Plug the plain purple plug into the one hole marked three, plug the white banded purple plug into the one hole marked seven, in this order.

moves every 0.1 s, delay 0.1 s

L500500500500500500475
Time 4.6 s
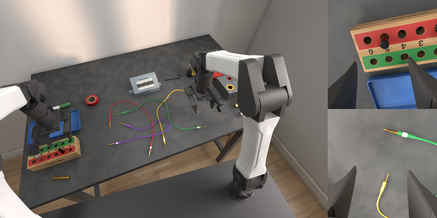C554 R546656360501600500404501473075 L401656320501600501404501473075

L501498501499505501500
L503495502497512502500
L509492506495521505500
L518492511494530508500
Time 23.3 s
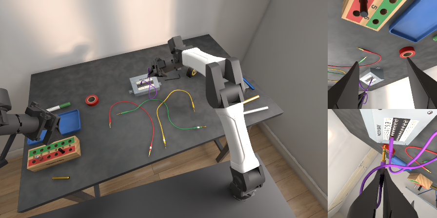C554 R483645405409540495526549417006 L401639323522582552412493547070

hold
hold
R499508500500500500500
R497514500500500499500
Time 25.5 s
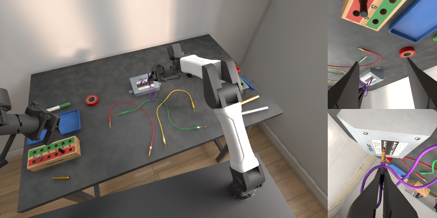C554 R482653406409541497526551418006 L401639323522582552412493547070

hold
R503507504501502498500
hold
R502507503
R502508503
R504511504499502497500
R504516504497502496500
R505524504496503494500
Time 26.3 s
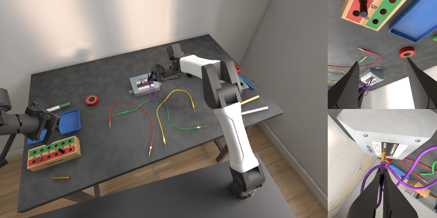C554 R482654406409541497525550417006 L401639323522582552412493547070

R508533505496504492500
R512543505496505490500
R515552505495506489500
R518561505495507487500
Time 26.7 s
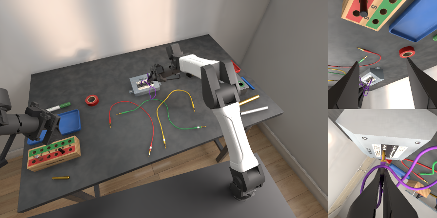C554 R482655407409542497526548416006 L401639323522582552412493547070

R522567504493508485500
R526576504492510482500
R529585503492511480500
R533592502491511478500
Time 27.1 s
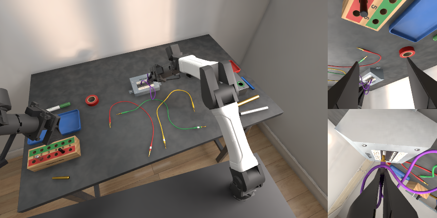C554 R482657408409542497525548416006 L401639323522582552412493547070

R536598501490512477500
R538601500490512476500
R537592497490512476500
R522555497494508485500
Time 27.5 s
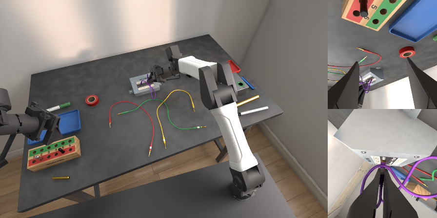C554 R482659409409542497525548416006 L401639323522582552412493547070

R506516497499503495500
R498494497501500500500
R495480497503498503500
R495478499503498503500
hold
R496479499
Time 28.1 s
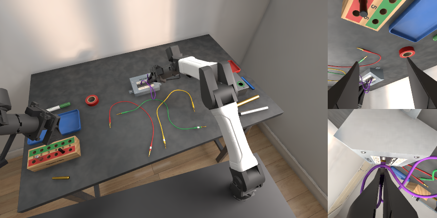C554 R481657408409541496526549417006 L401639323522582552412493547070

hold
hold
R496480499503499503518
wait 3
R502487498501499502500
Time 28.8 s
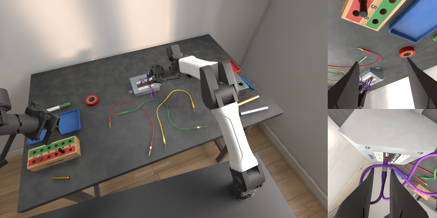C554 R481655408408540497525551418024 L401639323522582552412493547070

R513489499500499501500
R524483497500500501500
R536470497
R541457499
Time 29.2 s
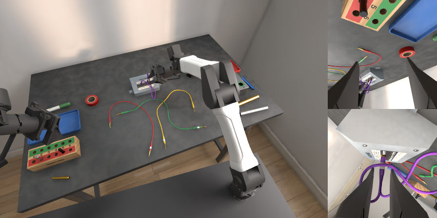C554 R484655407409540496526550417024 L401639323522582552412493547070

R539451500502500502500
R532455499502500502500
R524462499
R515470500503500502500
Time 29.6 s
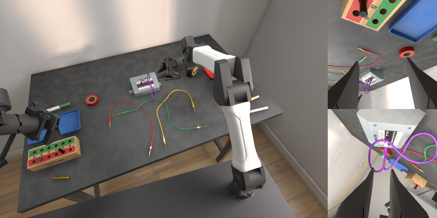C554 R497643407408540497525550417024 L401639323522582552412493547070

hold
R504482502
R502484502
hold
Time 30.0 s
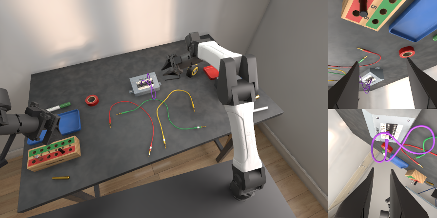C554 R500640407408540497524550417024 L401639323522582552412493547070

hold
hold
hold
hold
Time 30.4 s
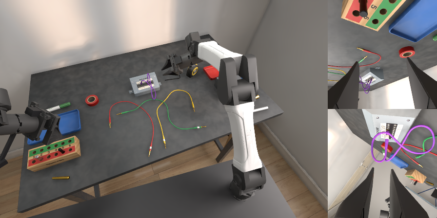C554 R501640407408540497524550417024 L401639323522582552412493547070

hold
hold
hold
hold
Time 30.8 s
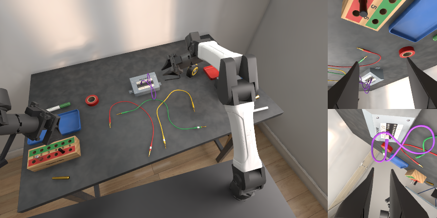C554 R501640407408540497524550417024 L401639323522582552412493547070

done
